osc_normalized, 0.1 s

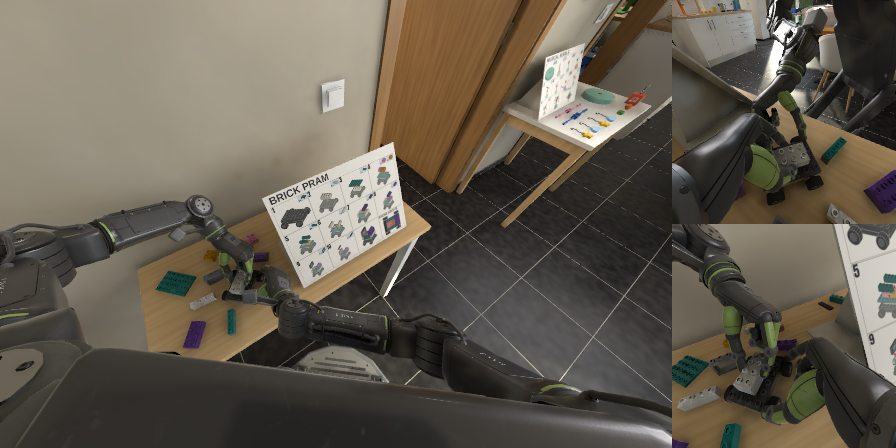R 310 265 791, -1 73 -68, 100 1 0, 52, tips 19 1 124, 16 92 126, 6 44 65, -10 42 58, -22 41 53. L 312 310 815, -54 0 -84, 0 100 0, 14, tips 16 -27 124, 17 -67 126, 7 -45 63, -10 -43 56, -22 -41 51. Base. Camera 95 9 1423, 59 7 -81, 11 -99 0

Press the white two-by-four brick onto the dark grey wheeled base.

[0.000, 0.000, 0.000, 0.000, 0.000, 0.000, 0.22, 0.000, 0.000, 0.000, 0.000, 0.000, 0.000, 0.000, 0.000, 0.000, 0.000, 0.000, 0.000, 0.000, 0.000, 0.000, -0.002, -0.017, 0.000, 0.000, 0.000, 0.000, 1.00, 0.000, 0.000, 0.000, 0.000, 0.000, 0.000, 0.000, 0.000, 0.000, 0.000, 0.000, 0.000, 0.000, 0.000, 0.000, 0.000, 0.000, 0.000]
